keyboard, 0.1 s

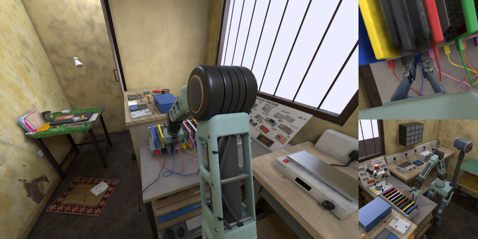R -47 522 565, -9 96 28, 95 0 31, 15. Base. Camera 1391, 0 48 88, 100 0 0

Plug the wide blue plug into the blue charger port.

> w2 x15
